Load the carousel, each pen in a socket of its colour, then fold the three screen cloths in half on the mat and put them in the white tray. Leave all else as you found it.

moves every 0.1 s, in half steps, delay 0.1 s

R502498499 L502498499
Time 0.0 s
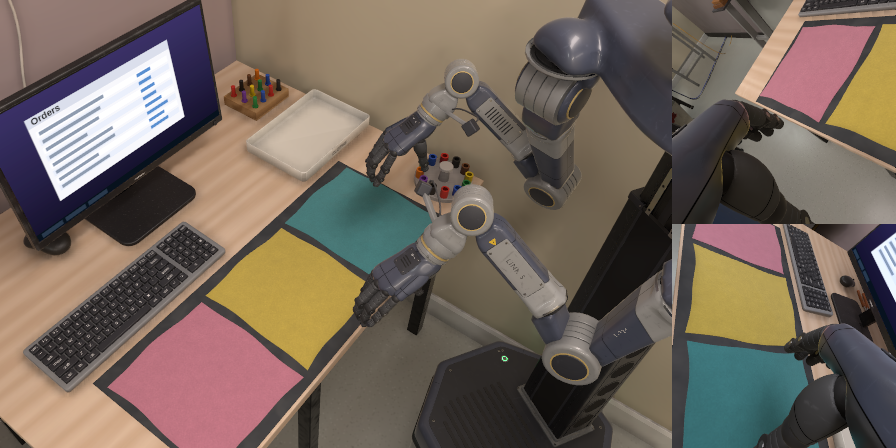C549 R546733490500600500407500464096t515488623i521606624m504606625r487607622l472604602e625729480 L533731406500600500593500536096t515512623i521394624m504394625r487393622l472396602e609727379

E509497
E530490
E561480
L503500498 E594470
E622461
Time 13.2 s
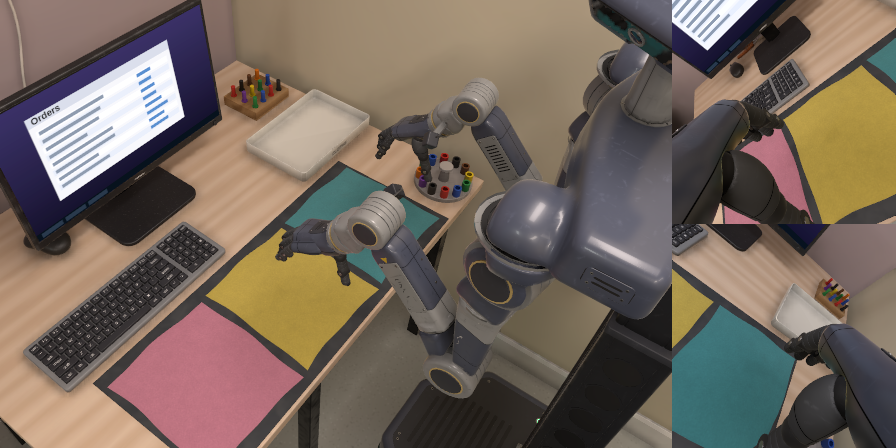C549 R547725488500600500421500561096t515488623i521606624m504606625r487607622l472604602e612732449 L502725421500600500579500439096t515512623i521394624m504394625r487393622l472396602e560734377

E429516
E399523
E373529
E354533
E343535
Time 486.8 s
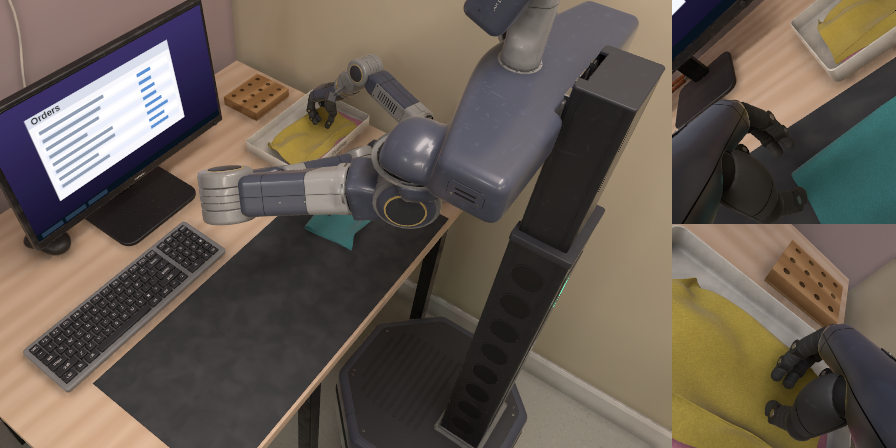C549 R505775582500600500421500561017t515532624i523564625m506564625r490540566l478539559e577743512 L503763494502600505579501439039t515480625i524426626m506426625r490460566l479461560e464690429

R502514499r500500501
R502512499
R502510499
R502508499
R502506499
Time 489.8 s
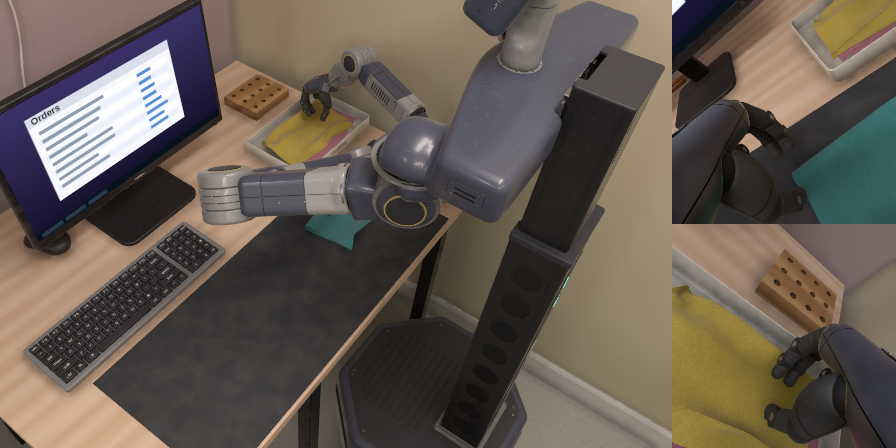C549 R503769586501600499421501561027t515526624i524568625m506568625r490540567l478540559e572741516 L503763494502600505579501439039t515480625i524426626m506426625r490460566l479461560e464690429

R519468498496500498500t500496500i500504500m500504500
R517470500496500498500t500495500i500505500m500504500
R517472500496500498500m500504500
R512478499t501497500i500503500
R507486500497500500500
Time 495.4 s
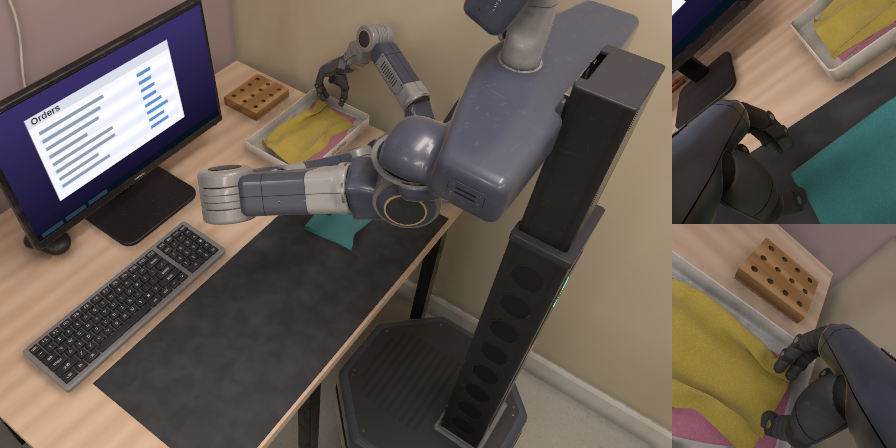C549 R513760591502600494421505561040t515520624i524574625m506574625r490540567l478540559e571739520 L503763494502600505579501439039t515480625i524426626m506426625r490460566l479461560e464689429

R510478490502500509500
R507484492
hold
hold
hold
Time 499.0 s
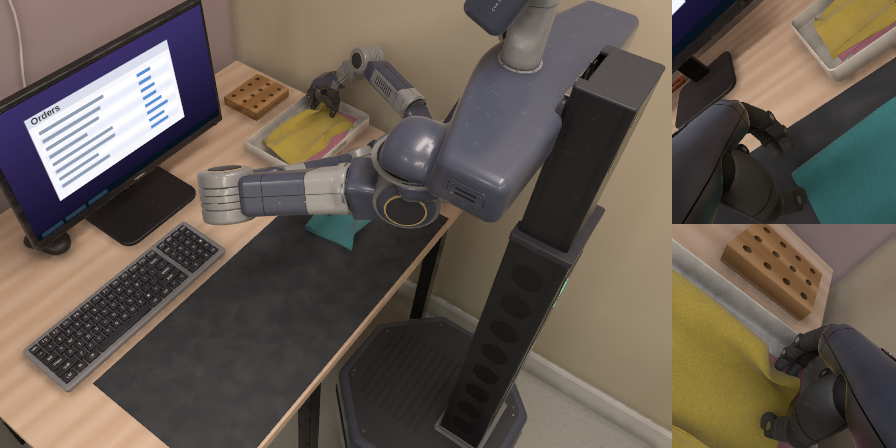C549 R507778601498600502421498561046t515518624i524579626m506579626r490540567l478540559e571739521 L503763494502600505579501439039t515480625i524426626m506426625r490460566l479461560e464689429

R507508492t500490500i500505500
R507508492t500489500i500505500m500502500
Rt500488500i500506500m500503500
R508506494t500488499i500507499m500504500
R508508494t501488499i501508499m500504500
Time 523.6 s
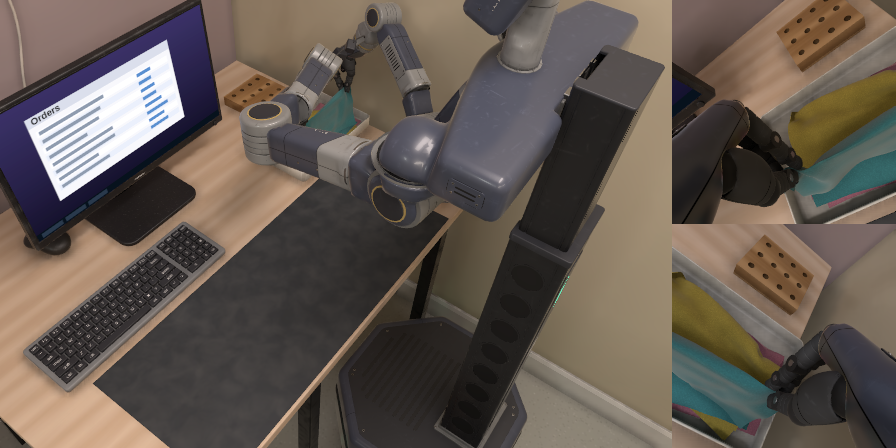C549 R520751591509599488420514558000t516539626i525549625m508552626r490543556l478542551e567735525 L491751551515599496580486442000t514461624i524451625m502451624r489457556l478458551e479686464

R513484490 L513484488501498502500
R513484490501500502500 L513486488501498502500
R511486492500500503500 L512486489501500502500
R507490492 L508490491501500502500
R506494495501500502500 L505494494
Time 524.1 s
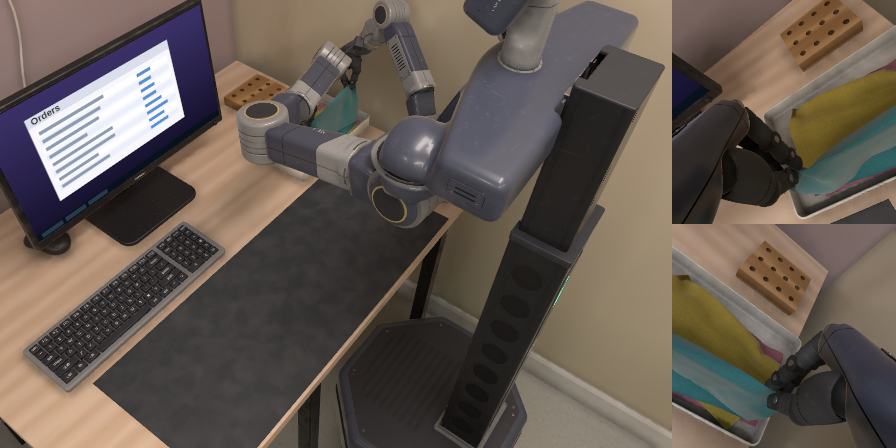C549 R523747589507599489419512558000t516539626i525549625m508552626r490543556l478542551e568736524 L494747549513599497581488442000t514461624i524451625m502451624r489457556l478458551e477684463

hold
R500502497 L502502496
R500508497 L500510497
R500514497 L500514497
R502516499 L500516497
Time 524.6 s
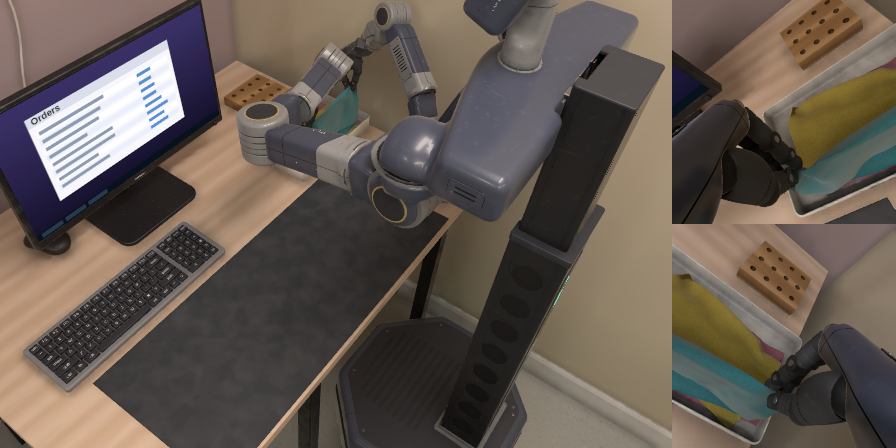C549 R523749589506599489419512558000t516539626i525549625m508552626r490543556l478542551e569737523 L494749549513599497581488443000t514461624i524451625m502451624r489457556l478458551e478685463

R503516498 L502516496
R503514498 L502516496
R502514499 L500516497
R500516500 L499516498
R497516500 L497516500
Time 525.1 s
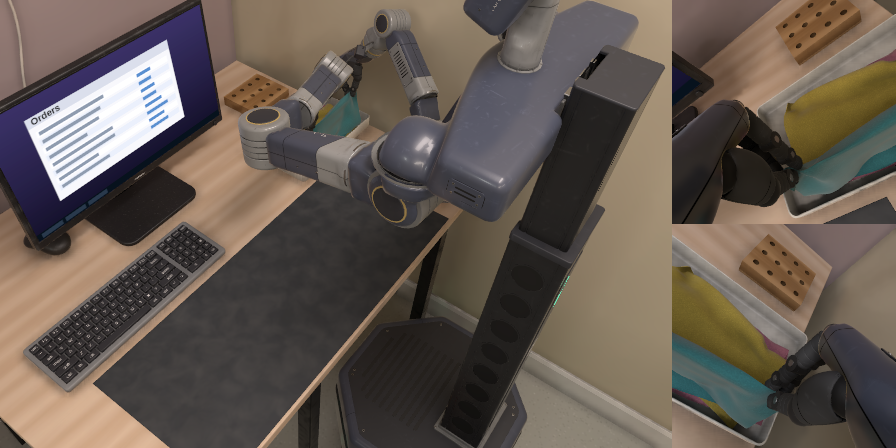C549 R523754589506599489419512558000t516539626i525549625m508552626r490543556l478542551e571739522 L495754549513599497581488442000t514461624i524451625m502451624r489457556l478458551e478688463

R496516501 L496516501
R497514502 L496514501e504502505
R492512506499500498500 L492512503
R489512508 L486510508500500500500
R486510511499500498500 L484512509499500498500
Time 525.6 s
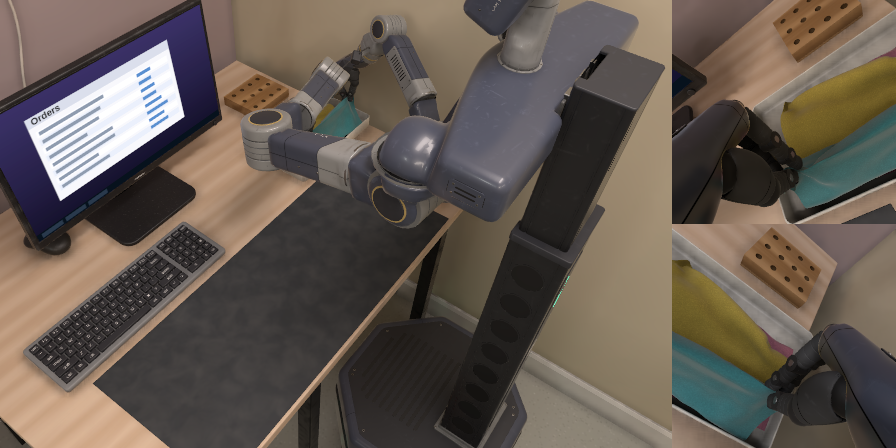C549 R521758590507599488419513558000t516539626i525549625m508552626r490543556l478542551e570738522 L492758550513599497581487442000t514461624i524451625m502451624r489457556l478458551e479689463

R486510511500500497500 L483510510498500497500
R484510509500500497500 L483510510
R484510509499500498500 L483510510499502498500
R484508512499502498500 L483510510
R484508512499502498500 L483510510500500497500
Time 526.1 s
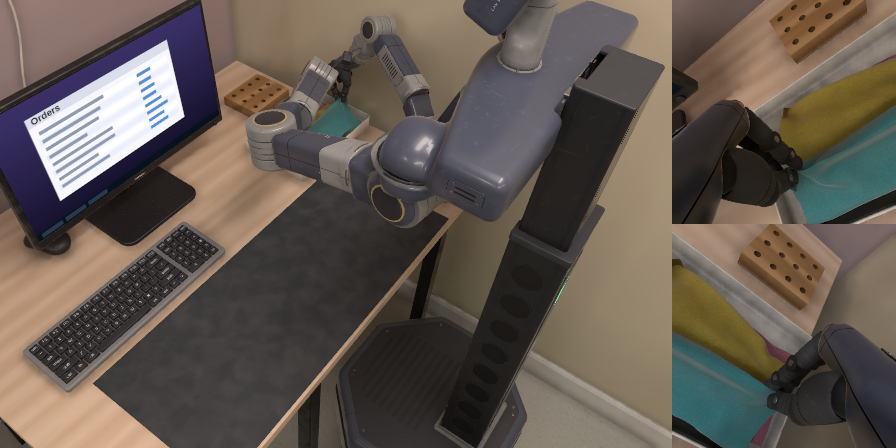C549 R517761593509599487420515558000t516539626i525549625m508552626r490543556l478542551e568737524 L488761553515599495580485442000t514461624i524451625m502451624r489457556l478458551e481691465

R486510511499500498500 L484512509500500497500
R486512508499500498500 L486512508499500498500
R488512507 L486512508499500498500
R489512508499500498500 L485512506
R489512508 L488512507
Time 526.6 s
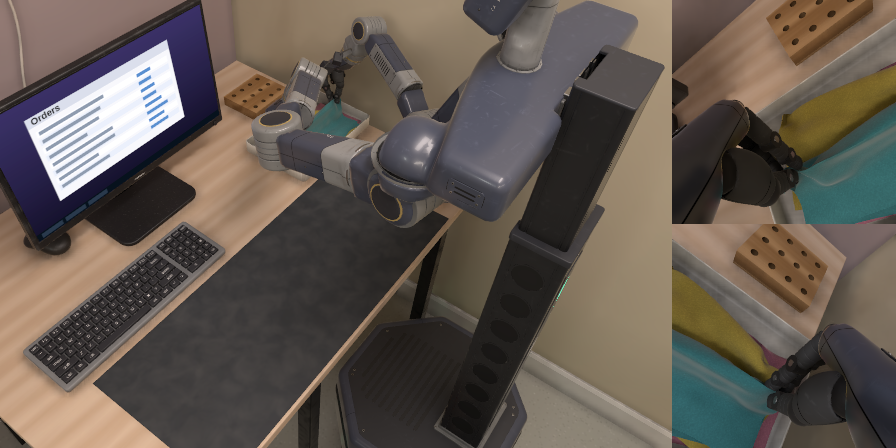C549 R513765596511598485420518558000t516539626i525549625m508552626r490543556l478542551e566734527 L484765557517598493580482442000t514461624i524451625m502451624r489457556l478458551e484693467

R489512508 L488514507499502498500
R489514508 L488514507
R489512508500502497500 L488512507
R489510508 L488512507500500500500
R489510506 L486512505
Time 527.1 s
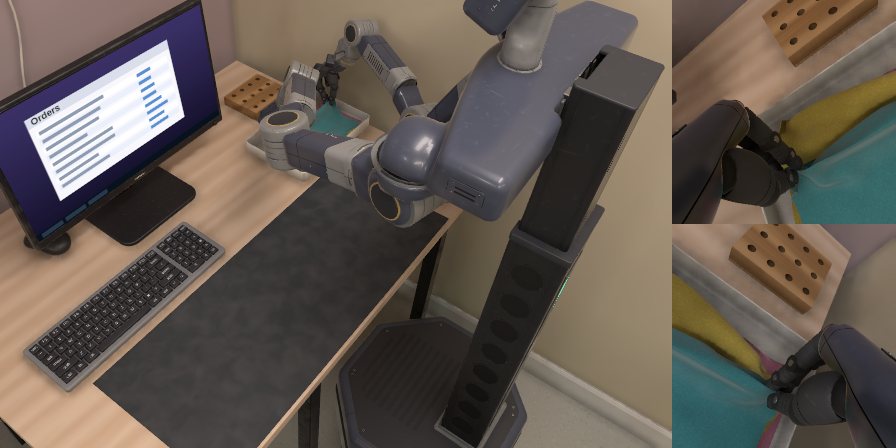C549 R510769599513598485421519558000t516539626i525549625m508552626r490543556l478542551e564732529 L480769559518598492579481442000t514461624i524451625m502451624r489457556l478458551e487695470

R492508503500500500500 L492508503
R494504502 L496504501500500500500
hold
hold
hold
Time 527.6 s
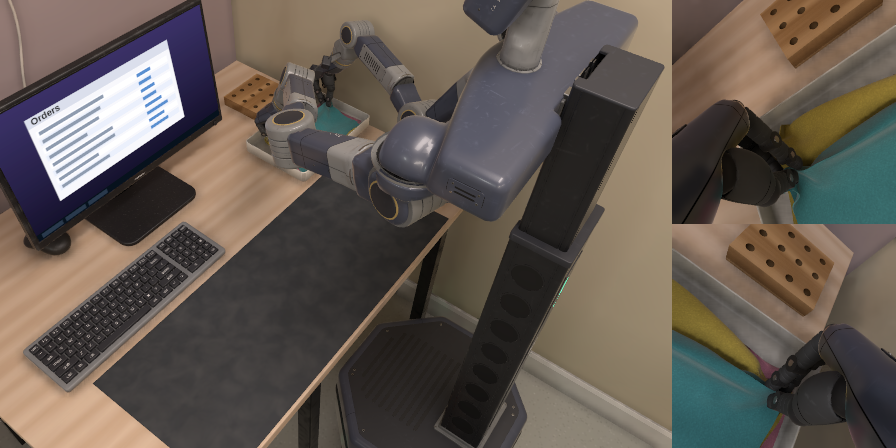C549 R508771601513598484421520558000t516539626i525549625m508552626r490543556l478542551e563731531 L479771561519598492579480442000t514461624i524451625m502451624r489457556l478458551e490696472

hold
R500500500499500498500t503530487i494487494m497486492r500499501 L496500498499500498500t504475489i496513494m503508495r500500501
R497502502498500497500t501519493i497493497m498492495r500498503l501498502 L494502499498500497500t503485494i498503498m503503497r500501504l501501503
R495500504t500499498i500508500m499506498r500499505l501498506 L494502502t502505500i501489500m503489501r501502508l501502507
R494498505t499501499i502505501m498502499r500498506l500498505 L494500502t503502500i503494500m502494501r500501505l501502505
R494494505501500502500t499492499i500511499m498511500r500499504 L494494502t501513501i502486499m502486501
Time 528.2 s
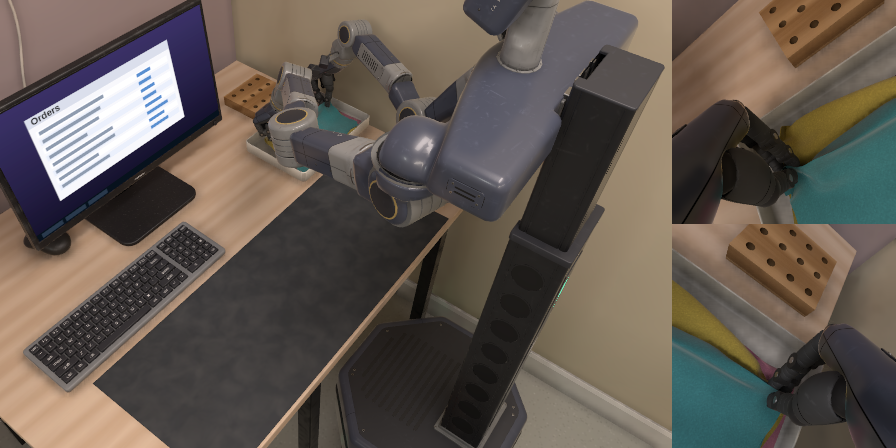C549 R507771601514598483421521558000t516539625i524554626m507554625r490542560l479540555e562729532 L477771561520598491579479442000t515461623i523445626m505445624r490459561l479460556e492696474

R494492502502500503500t499495500i500505499m499505501r500500502l500500502 L494490502504500502500t500507501i501494500m501494501r500500502l500500502
R496486501505500506500t500488500i500510499m499511500r500500502 L497484502508500507500t500512500i501489500m501489500
R497480500507500510500t500497500i500502500m500502500r500500502l500500502 L497480500507500510500t500503500i500498500m500498500e485486494
R500476497508500511500t500490500i500509500m500509500r500500502 L500476497507500510500t500509500i500492500m500492500r500500502l500500501
R501476494508500511500t500497500i500503500m500503500r500500502l500500502 L502474496508500511500t500503500i500498500m500497500
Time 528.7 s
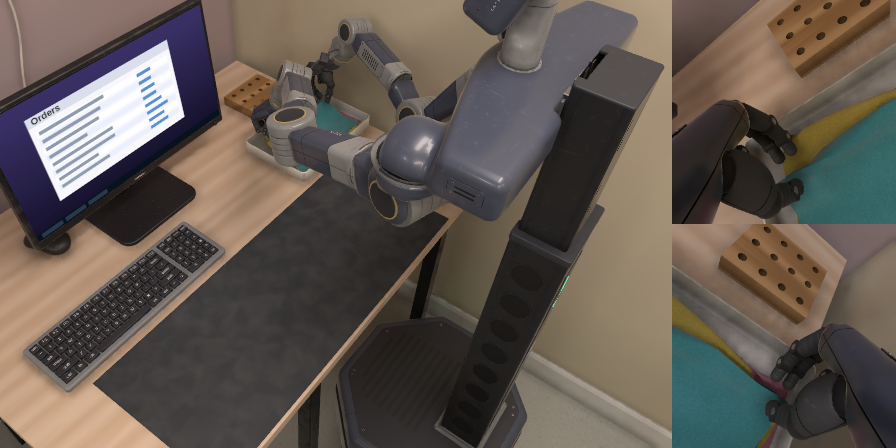C549 R505769603510599486421516559020t515530624i524564625m506564625r490541564l478539558e562730532 L476769563516599494579484441024t515473624i524433625m507433625r490459564l478460558e490694472

R502480496506500508500t500491500i500508500m500508500 L504478495507500510500t500506500i500494500m500494500
R504480495505500506500t500497500i500502500m500502500r500499501l501500501 L504482495505500506500t500502500i500497500m500497500r500501501l501501501
R507474492507502510500t500494500i500506500m500506500 L507476492506502508500t500504500i500496500m500496500
R512468489508504511500t500497500i500503500m500503500 L510468490508504511500t500503500i500497500m500497500
R518468484506502508500t500496500i500504500m500504500 L517468482506502508500t500503500i500497500m500497500
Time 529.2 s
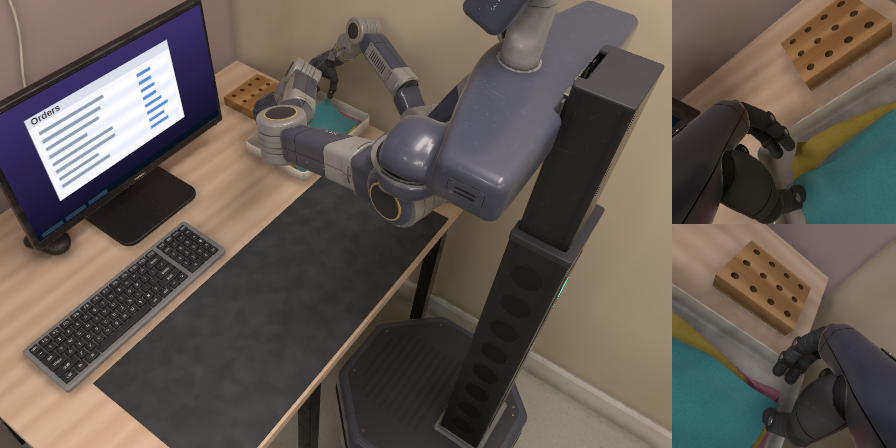C549 R506763602501600493420505560034t515522624i524571625m506571625r490540566l479539560e564733528 L476763562507600501580495440036t515478624i524427625m506427625r490460566l479461560e485691469

R523472477502500503500t500497500i500503500m500503500 L523472477502500503500t500503500i500497500m500497500
R526476475t500497500i500503500m500503500 L525476476
R526476475t500497500i500503500m500503500 L525476476t500503500i500498500m500498500e487486490
R526476475 L525476476e487482490
R526474475t500497500i500502500m500502500 L526476475t500503500i500498500m500498500
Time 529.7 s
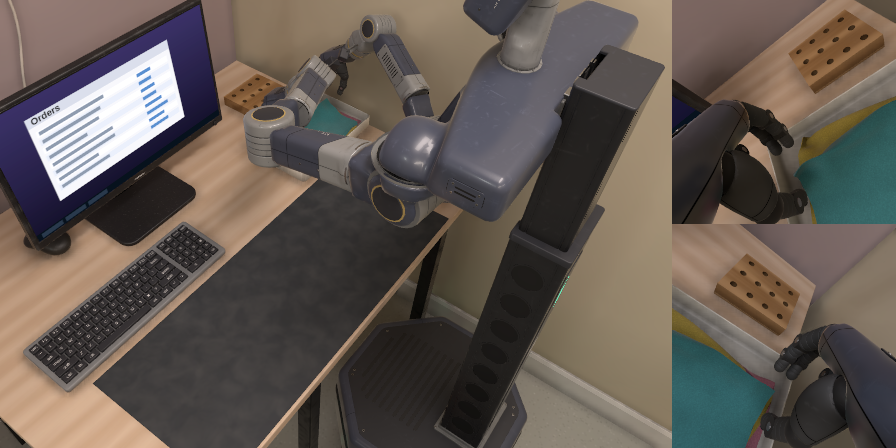C549 R512755596497600496421500561045t515517624i524577625m506577625r490540566l479539560e569737523 L482755557503600504580500439045t515483624i524423625m507423625r490460566l479461560e479687464

R528476474 L526476475
R525478476i500502500m500502500 L523478477i500498500m500498500
R518484481i500501500m500501500 L517482482
R512490489 L512488489
R505494494
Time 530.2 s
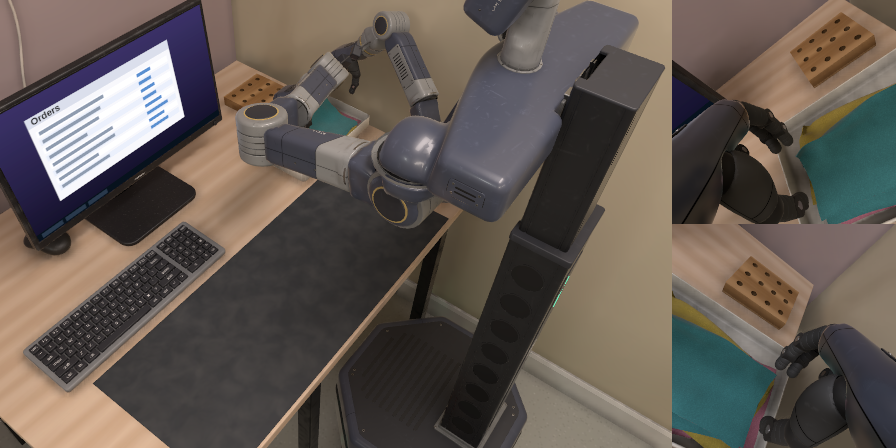C549 R518750591497600496421500561049t515515624i524579625m506579625r490540566l479539560e571739521 L488750552503600504580500440049t515485624i524421625m507421625r490460566l479461560e477685462

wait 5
R500498497
hold
hold
R505492494t500498500i500501500m500501500 L506492491t500502500i500499500m500499500
R509488488t500496500i500504500m500504500 L510484483t500504500i500496500m500497500
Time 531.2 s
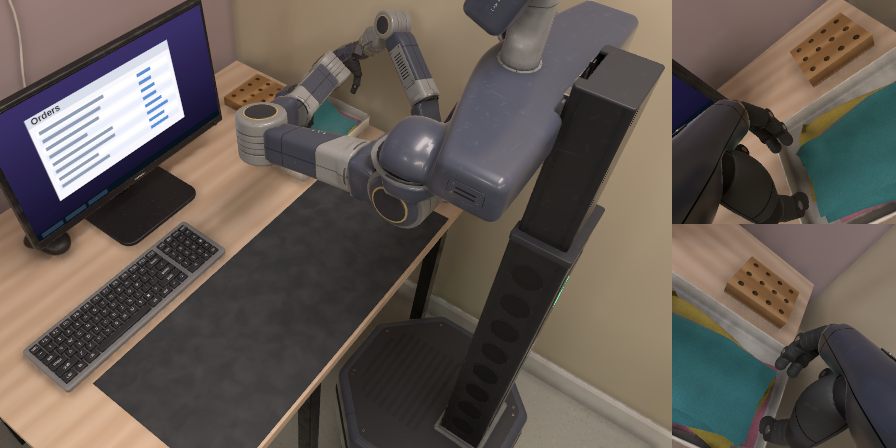C549 R519749590497600496421500561050t515515624i524579625m506579625r490540566l479539560e571739521 L489749551503600504580500439050t515485624i524421625m507420625r490460566l479461560e476684461

R516480481 L518474471501500502500t500505500i500495500m500495500e489482488
R523472475t500497500 L523466460i500497500m500497500
R527470472t501496500i500504500m500504500 L525462453t500506500i500494500m500494500
R527470469 L524464449t500503500i500497500m500497500
R525470466t500494500i500506500m500506500 L519472446t500506500i500494500m500494500
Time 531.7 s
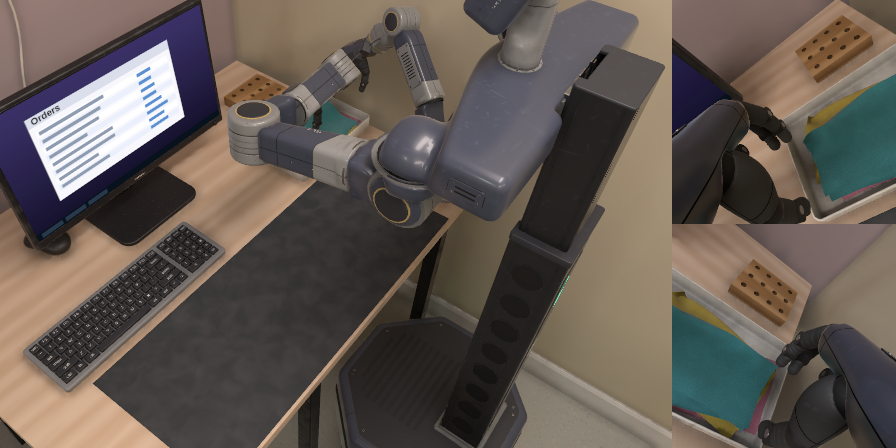C549 R524743585497600496421500561060t515510624i524584625m506585625r490540566l479539560e573740519 L494741542502600505580501439063t514492624i524414626m507414625r490460566l479461560e472680456

R523474465t500496500i500503500m500503500 L511478442i500497500m500497500e479482466
R521478461t500495500i500505500m500505500 L504484436t501506500i500495500m500495500
R519482458t500496500 L499488433500500500500
R515486454t500495500i500505500m500505500 L496490432t500504500i500496500m500495500
R512490453 L496492432t500504500i500496500m500496500
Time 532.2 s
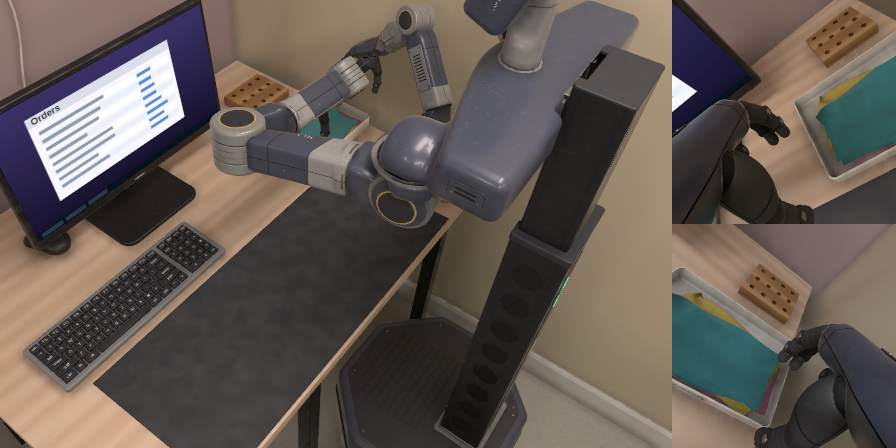C549 R530737575497600496421500561073t515503624i524591626m506591625r490540566l479539560e576742516 L496736525502600505580501439075t515499624i524408626m507408625r490460566l479461560e466677444

R512490453t500496500i500504500m500504500 L498492431t500504500i500496500m500496500e483492448
R514490452t500496500i500504500m500504500 L498492431t500504500i500496500m500496500e485486446
R514492452t500496500i500504500m500504500 L496492432
R514492452t500496500i500504500m500504500 L498492434t500504500i500496500m500496500
R513490450t500497500m500503500 L498492434
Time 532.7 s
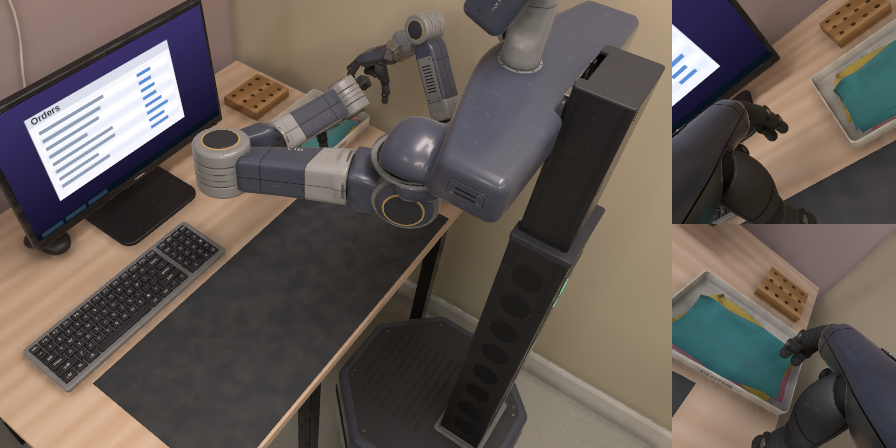C549 R533735562497600496421500561086t515496624i524597626m506597626r490540566l479539560e581745510 L495734507502600505580501439087t515504624i524402626m507402626r490460566l479461560e462676428

R514490452t500496500i500504500m500504500 L498492431t500504500i500496500m500496500e494492436
R514492452 L498492431t500502500e496488432
R514492452t500496500i500503500m500504500e514506482 L498492434t500503500i499497500m499496500e501488432
R514492452 L498492434e504488429
R514492452t500497499i500503499m500504500 L499492433t500503499i500498499m500497500e509488426
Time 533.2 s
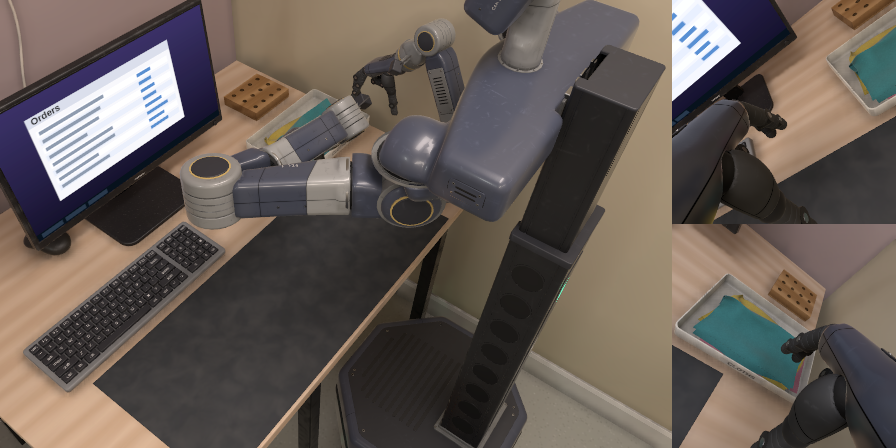C549 R537732548497600496421500561096t515491624i524603625m506602626r490540566l479539560e586746505 L494732488502600505580501439096t515509624i524397625m506397626r490460566l479461560e461673409

R513490455 L499492436
R513492458t500498500m500503500 L498492441i500496499m500498500
R509494468 L499494456
R506496481 L501496472
R504498492 L502498489
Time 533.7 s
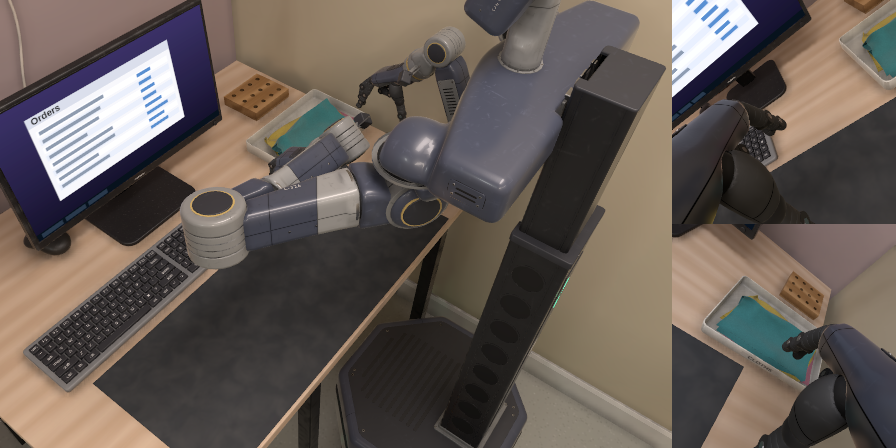C549 R539730538497600496421500561096t515488623i524605624m506606626r490540566l479539560e590747503 L493730473502600505580501439096t515511623i523396625m506394626r490460566l479461560e466671392

hold
hold
hold
L502500499
R503500500
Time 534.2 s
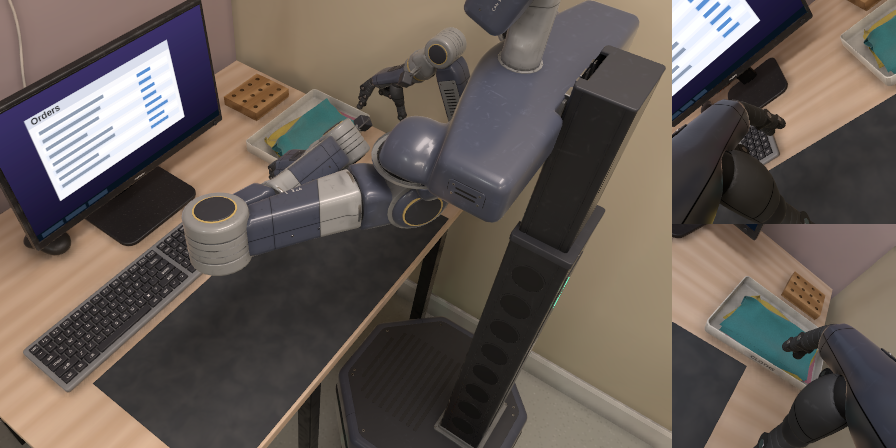C549 R539730537497600496421500561096t515488623i524605624m506607626r490540566l479539560e590747503 L493730472502600505580501439096t515512623i523395625m506394626r490460566l479461560e466671391

hold
hold
R503500500
hold
hold
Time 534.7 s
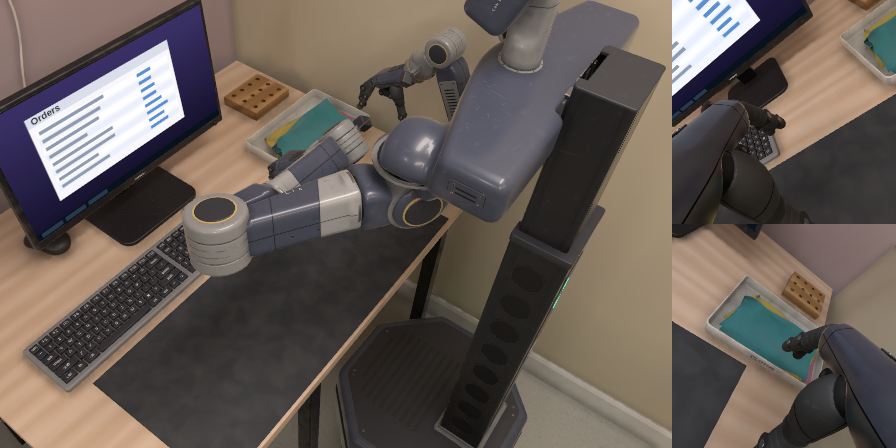C549 R540730537497600496421500561096t515488623i524605624m506607626r490540566l479539560e590747503 L493730472502600505580501439096t515512623i523395625m506394626r490460566l479461560e466671391

hold
hold
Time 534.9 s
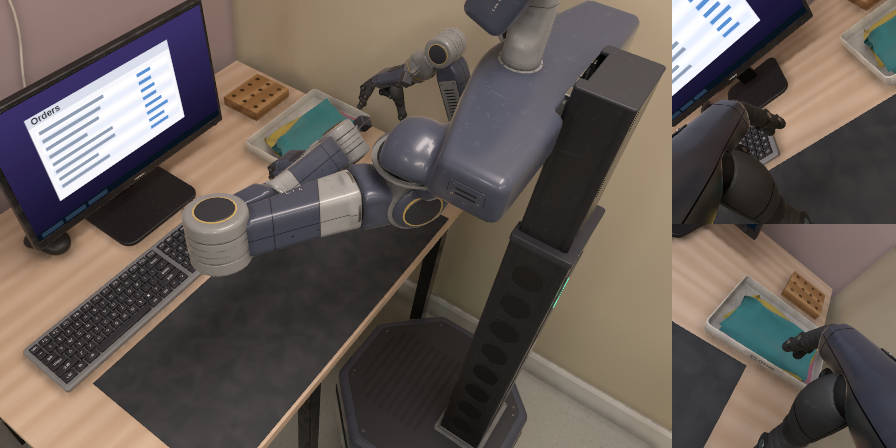C549 R540730537497600496421500561096t515488623i524605624m506607626r490540566l479539560e590747503 L493730472502600505580501439096t515512623i523395625m506394626r490460566l479461560e466671391

hold
hold
hold
hold
hold
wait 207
done
